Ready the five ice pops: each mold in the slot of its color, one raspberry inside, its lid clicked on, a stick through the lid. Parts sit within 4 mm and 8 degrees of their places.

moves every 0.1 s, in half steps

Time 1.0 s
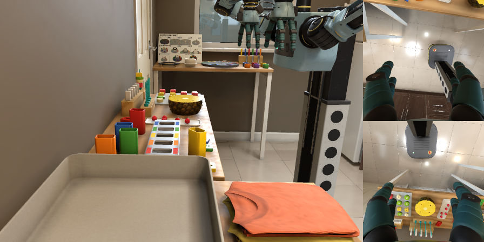C518 R570519592500600500511500401112t519434631i519566631m481566631r481434631e554476666 L581515522500600500489500599112t519566631i519434631m481434631r481566631e646478485

R503500502 L503498502
B502502500
B506508501
L500500500 B512516502
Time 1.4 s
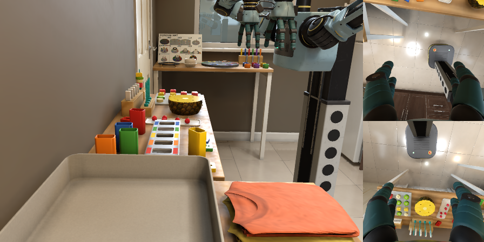C518 R570519592500600500511500401112t519434631i519566631m481566631r481434631e553476665 L581515521500600500489500599112t519566631i519434631m481434631r481566631e645478484

R498500496 B519524502
B525531503
B530538504
B534543504
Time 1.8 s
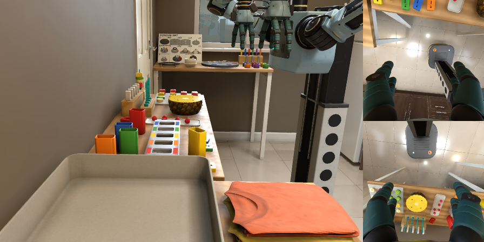C518 R559519574500600500512500401112t519434631i519566631m481566631r481434631e544476650 L571515504500600500488500599112t519566631i519434631m481434631r481566631e638478470

B537548504
B540551505
B542554505
B543555505
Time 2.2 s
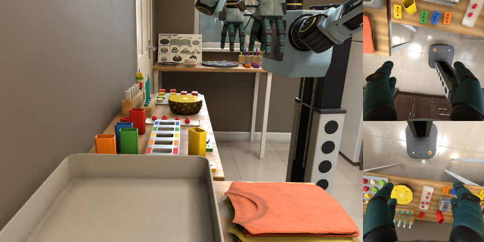C518 R547519553500600500513500401112t519434631i519566631m481566631r481434631e529476626 L560515482500600500487500599112t519566631i519434631m481434631r481566631e625478447

B542555505
B541553506
R504498505 B539551505
B537547505
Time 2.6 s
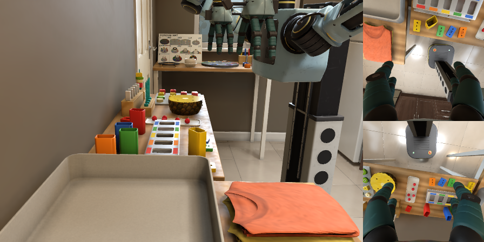C518 R531519523500600501515500401112t519434631i519566631m481566631r481434631e514476599 L545515453500600500485500599112t519566631i519434631m481434631r481566631e613478422

B533542504
B529537504
B524530503
B518523502
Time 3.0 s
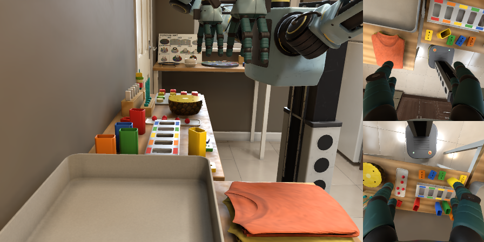C518 R522519507501600501516501401112t519434631i519566631m481566631r481434631e503476581 L537515437500600500484500599112t519566631i519434631m481434631r481566631e604478405

B511515501
B505507500
hold
hold
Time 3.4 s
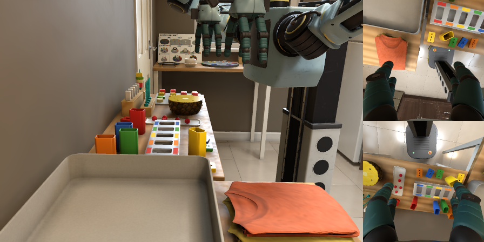C518 R521519503500600500516500401112t519434631i519566631m481566631r481434631e500476576 L536515434500600500484500599112t519566631i519434631m481434631r481566631e602478400

hold
hold
hold
hold
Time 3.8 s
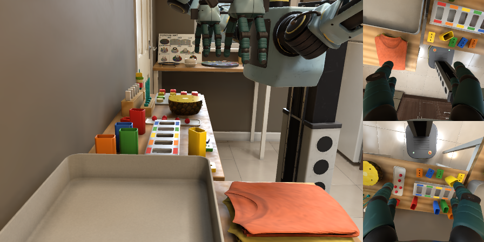C518 R520519503501600501516501401112t519434631i519566631m481566631r481434631e500476576 L535515433500600500484500599112t519566631i519434631m481434631r481566631e602478400

hold
hold
R498480523 L494508515500516500500t500490500i500510500m500510500r500490500
R489462544 L481524526500536500500t500488500i500512500m500512500r500488500
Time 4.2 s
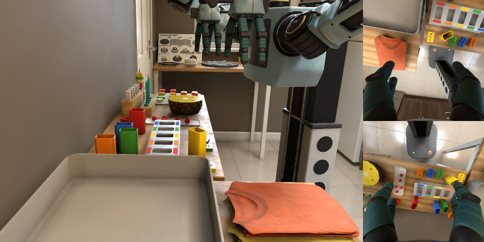C518 R520518505500600500516500401112t519434631i519566631m481566631r481434631e500476577 L535516434500600500488500599105t519560632i519439632m481439632r481561632e601478400

R479454582 L464554545500558500500t500489500i500511500m500511500r500489500
R469456614 L450580563500572500500t500489500i500511500m500511500r500489500
R465466641e525510634 L445602574500578500500t500489500i500511500m500511500r500489500
R461474653e544508645 L441614578502578501500t500489500i500511500m500511500r500489500
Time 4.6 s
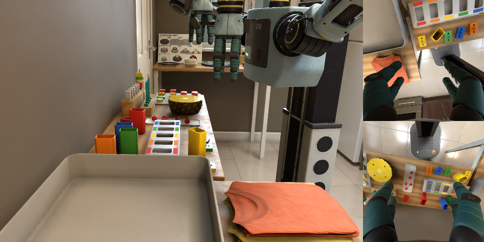C518 R515511522500600500516499401112t519434631i519566631m481566631r481434631e502477592 L527529443501600499527500596078t519546631i519452631m481452631r481548631e591474400

R461482656e555518646 L442622577502576501500t500489500i500511500m500511500r500489500
R462488654e561534638 L445626574503574502500t500489500i500511500m500511500r500489500
R462494654 L448628569502574504500t500489500i500511500m500511500r500489500
R462498654 L453624562503574502500t500494500i500511500m500511500r500489500
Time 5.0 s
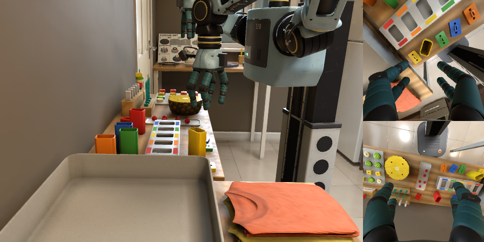C518 R508509547500600499516499401112t519434631i519566631m481566631r481434631e511481616 L517549454501600499563500577052t519533631i519465632m481465632r481535632e570465405

R461504656 L466608549503560502500t500495500i500505500m500505500r500495500e387514530
R461508656e592552597 L479586534503544502500t500496500i500505500m500505500r500495500e418532513
R462512654e605538586 L491554518t500495499i500506499m500506499r500494499e453530502
R466516649e610526573 Lt500489497i500517496m500517496r500483496
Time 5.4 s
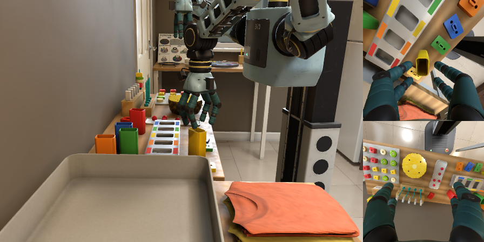C518 R501510572501600499516499401112t519434631i519566631m481566631r481434631e526490633 L513563460501600500580500560039t519527631i519472631m481472631r481528631e554468409

R469522634e600526557 Lt500500499i500501500m500501500r500499500
R471526618502500501500e582528541 Lt500503501
R474532601e564530528
R480540577e546534519
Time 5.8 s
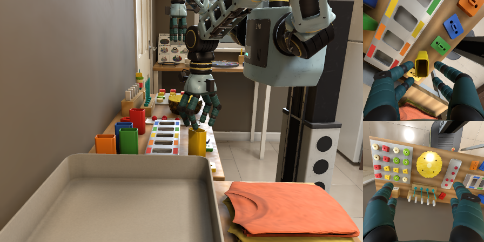C518 R496514590501600499516499401112t519434631i519566631m481566631r481434631e541494641 L513563460500600500580500560038t519528631i519473631m481473631r481527631e554469409

R486540552 Li500499500m500499500r500501500
R494530528
hold
hold
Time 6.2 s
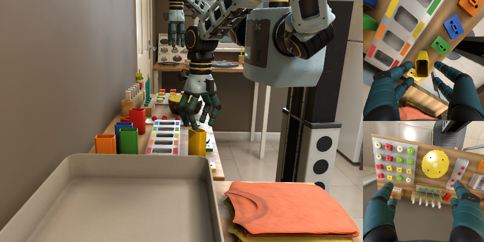C518 R494519597500600499516499401112t519434631i519566631m481566631r481434631e545499643 L513563460500600500580500560040t519528631i519472631m481472631r481528631e554469409

hold
hold
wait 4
L500514497
L496528495
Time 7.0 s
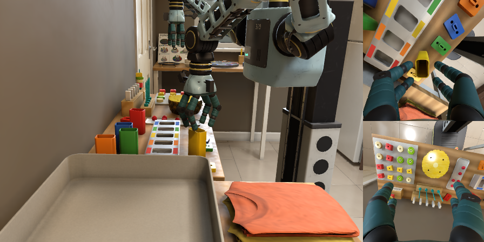C518 R494519597500600500516500401112t519434631i519566631m481566631r481434631e545499643 L513564460500600500580500560040t519528631i519472631m481472631r481528631e554469409

L496534495e479514502
L500530497e481518498
L501520498e488516496
Le494508498
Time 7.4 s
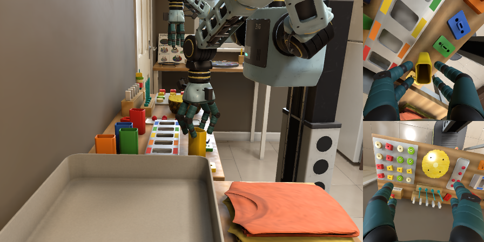C518 R494520597500600500516500401112t519434631i519566631m481566631r481434631e545499643 L512569460500600500580500560040t519528631i519472631m481472631r481528631e551471409

R503498500
hold
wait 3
L503500500t500494500i500505500m500505500r500495500
L503502500
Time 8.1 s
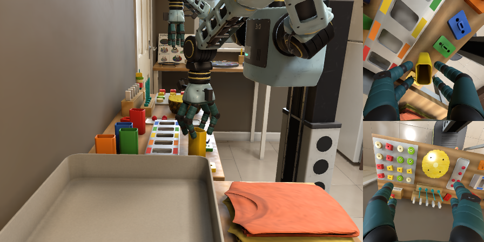C518 R494519597500600500516500401112t519434631i519566631m481566631r481434631e545499643 L512569460500600500580500560038t519527631i519473631m481473631r481527631e550472409

Lt500494500i500505500m500505500r500495500
L503498500t500498500i500502500m500502500r500498500
L500472500t500495498i500508498m500508498r500492498
L499446502499494502500t500491497i500514496m500514496r500486496
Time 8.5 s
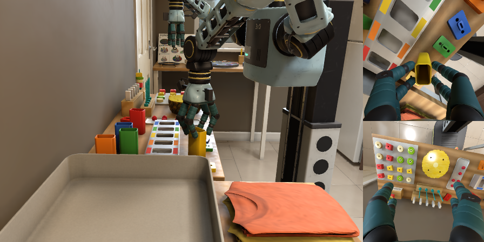C518 R494519597500600500516500401112t519434631i519566631m481566631r481434631e545499643 L512569460500600500580500560029t519522631i519477631m481477631r481523631e551471409

L488428509499480502500t500489496i500517494m500517494r500483494
L477426518500462500500r500485495e506478512
L453432532500442500500e477490520
L432440544500426500500e451504528
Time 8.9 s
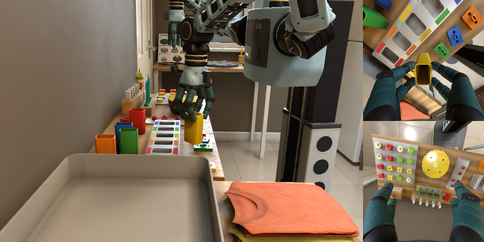C518 R494519597500600500516500401112t519434631i519566631m481566631r481434631e545499643 L509557462499600499568501573027t519521630i519478631m481478631r481521631e553468410

L418458553500416500500e431512538
L414474558500412500500e424514548
L425494554502416501500e432512551
L440506543502426501500e443522540
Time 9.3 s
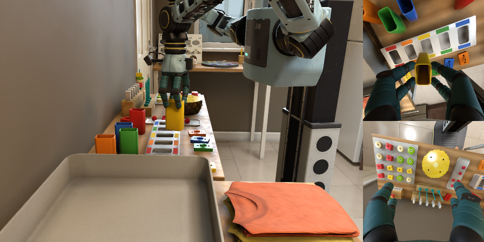C518 R494519597500600500516500401112t519434631i519566631m481566631r481434631e545499643 L496552470501600499533501595027t519521630i519478631m481478631r481521631e541470417

L461520528502446501500e456532522
L475528516500464503500e465538506
L488524506
L496514502500492503500
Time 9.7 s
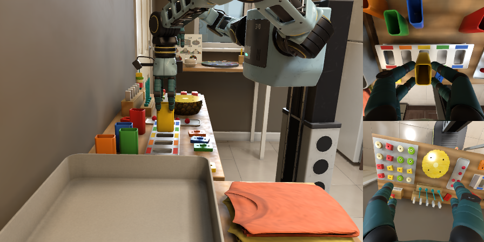C518 R494519597500600500516500401112t519434631i519566631m481566631r481434631e545499643 L489555475501600499502501600027t519521630i519478631m481478631r481521631e535475420

hold
hold
hold
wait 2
L504506498
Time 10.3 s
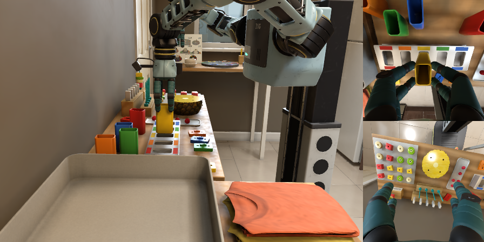C518 R494519597500600500516500401112t519434631i519566631m481566631r481434631e545499643 L489556475500600499501501600027t519521630i519478631m481478631r481521631e535475420

L504512501500502500500e493514500
L504518501e491520498
L504520501e491520498
L503514500e493514500
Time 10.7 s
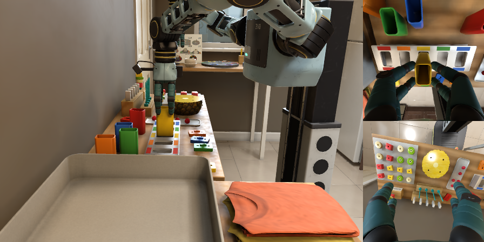C518 R494519597500600500516500401112t519434631i519566631m481566631r481434631e545499643 L489558475500600499501501600027t519521630i519478631m481478631r481521631e534477419

hold
L504502498499500502500
hold
hold
